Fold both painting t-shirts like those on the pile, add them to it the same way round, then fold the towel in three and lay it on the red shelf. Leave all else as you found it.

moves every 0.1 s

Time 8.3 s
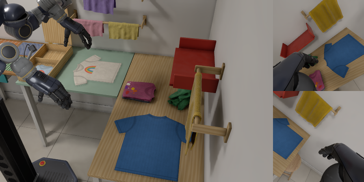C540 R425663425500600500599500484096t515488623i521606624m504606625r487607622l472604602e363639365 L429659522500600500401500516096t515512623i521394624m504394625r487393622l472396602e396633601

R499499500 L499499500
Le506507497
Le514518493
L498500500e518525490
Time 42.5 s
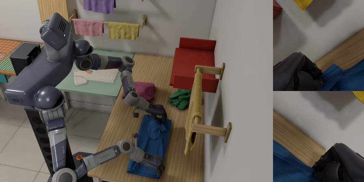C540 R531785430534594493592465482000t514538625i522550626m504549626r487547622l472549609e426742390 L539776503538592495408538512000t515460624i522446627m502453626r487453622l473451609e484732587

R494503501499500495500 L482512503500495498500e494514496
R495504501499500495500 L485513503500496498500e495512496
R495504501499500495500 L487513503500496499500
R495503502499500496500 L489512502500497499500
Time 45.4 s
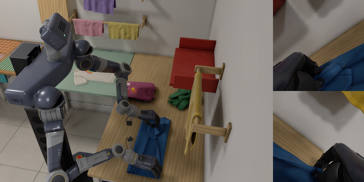C540 R528788431546588491587453483006t514538623i520558626m504560626r486563623l470563611e416751396 L530787505542591499409542502003t516460623i523442626m503442626r486438623l470436611e478742584

Rt501476501i502518499m500513499 Lt499526501i498482499m501481500
R498499501500500502500t500488500i500511499m500508500r501506499l502508499 L498498501500500502500t500511500i499490499r502494499l502493499
R497499500501500503500t500497500m500505500 L497498501500501503500
R496498501501500505500i500502500 L496499501500501504500e503495502
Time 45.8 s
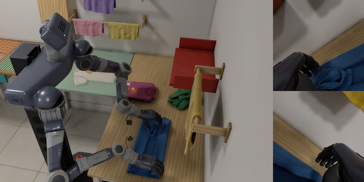C540 R527788431544589491588455483046t515516624i521577625m504576625r487577622l472578610e416750395 L529786505540592499408540503046t515484625i521423625m504423626r488423621l473421609e478742585

R494498501501500507500 L494499502500501506500r500499500
R492499502501500507500 L492498502500501507500
R490499502501500507500 L490499502500501507500
R490499502502500507500e507487492 L489499501501501506500
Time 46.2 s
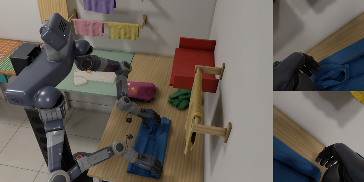C540 R524788431534594493592465482046t515516624i521577625m504577625r487577621l473579610e419746391 L526786506530595498405530504046t515484625i521423625m504423626r488423621l473421609e479740586

R490499502502500507500 L490499502501501506500
R490499501501500508500 L490499502500502507500
R490498502501500508500 L489498503500502507500
R491497503501500508500 L489497503500502507500
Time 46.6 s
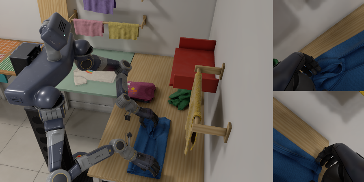C540 R519787432523597495595476481046t515516624i521577625m504577625r487577621l473579610e421741388 L521786506521598499402521507046t515484625i521423625m504423626r488423621l473421609e478739588

R490497502502500508500 L488497503501502507500
R490497502502500507500 L488497503501502507500
R490496503501500507500 L490496503500502507500
R490496504501497506500 L492495503500504506500e502491507
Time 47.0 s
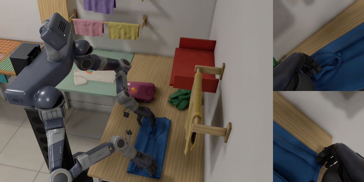C540 R515786433512599498597488481046t515516624i521577625m504577625r487577621l473579610e424737386 L516785508510600499401510510046t515484625i521423625m504423626r488423621l473421609e478738590

R490495504500494505500 L494495504501507504500
R490494504500492504500 L496494505501509502500
R490492506500490502500 L498492506501511502500
R490490507500489502500e500483492 L498490509500511502500
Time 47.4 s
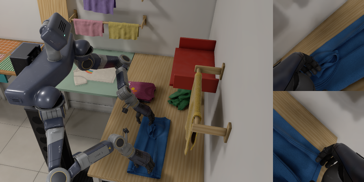C540 R510784435506600499600494492046t515516624i521577625m504577625r487577621l473579610e423732383 L514782510505600500403505524046t515484625i521423625m504423626r488423621l473421609e478733595

R491489509500489502500e502482492 L498489511500511501500
R492488510500489502500e503483494 L499488512500511501500
R492486511500489502500e504483495 L500486513500512502500
R492485512500490502500e506483495 L501485515501511502500
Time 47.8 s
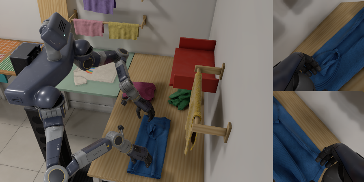C540 R507779440503600500599497509046t515516624i521577625m504577625r487577621l473579610e424724380 L514777515502600499408503540046t515484625i521423625m504423626r488423621l473421609e474724604

R492484513500490502500 L501484516501511501500
R492482514500489502500 L501483517500511501500
R493483514500489502500 L501484517500510502500
R495490509 L500490511500507501500
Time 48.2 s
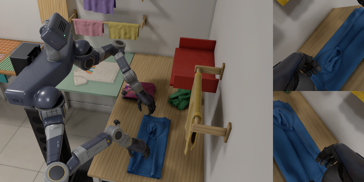C540 R504772446500600500597500526046t515516624i521577625m504577625r487577621l473579610e427717379 L514770522500600500416500555046t515484625i521423625m504423626r488423621l473421609e469714612

L500496503
R499499500
hold
L499500500
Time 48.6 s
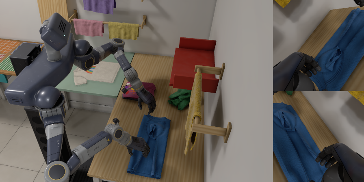C540 R503771446500600500596500527046t515516624i521577625m504577625r487577621l473579610e427717379 L515769523500600500418500557046t515484625i521423625m504423626r488423621l473421609e468713613

hold
R499500500
L498500500
hold
hold
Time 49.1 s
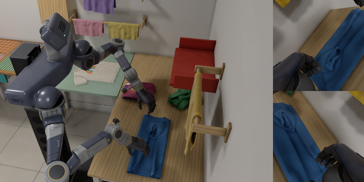C540 R503771446500600500596500527046t515516624i521577625m504577625r487577621l473579610e427717379 L514770523500600500418500557046t515484625i521423625m504423626r488423621l473421609e468713613

R499499500500499500500
hold
L503500496501499501500e509497494
L509501488501496502500e520497485
